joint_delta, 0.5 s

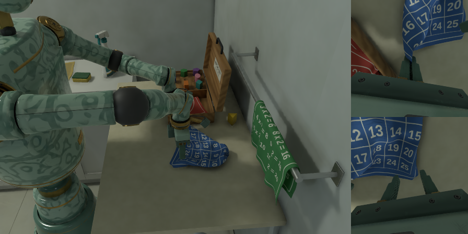R joints 96 1 -125 70 124 -68 80, 493 -12 66, -1 0 -100, 5 -100 0, 49. L joints 48 33 -56 96 83 -98 33, 493 150 58, 17 -19 -97, -72 -69 1, 3. Torso joints 400. Base. Camera 437 -788 805, 4 80 -60, 100 -8 -4

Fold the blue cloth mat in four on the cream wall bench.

R467509512525441508375495 L500500500500500500500502 B500500500
